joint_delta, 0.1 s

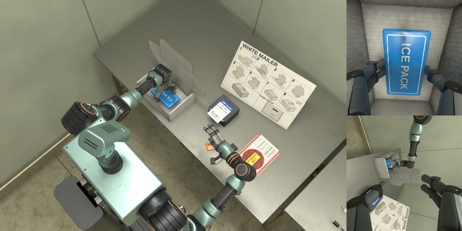R joints 5 8 108 78 -88 -66, 461 -51 1138, 12 94 -31, 4 30 95, 72, tips 0 -46 146, 12 44 147, -12 44 147. L joints 26 12 51 11 -77 -6, 539 349 831, 1 0 -100, -100 -2 -1, 79, tips 0 50 145, 12 -47 147, -12 -46 147. Torso joints 882. Base. Camera 3 -410 2672, 24 32 -92, 74 -67 -4

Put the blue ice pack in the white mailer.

R500500501501500500501t500500500i500500500m500500500 L506498472498524496485t500478498i500517499m500517499 B500500500
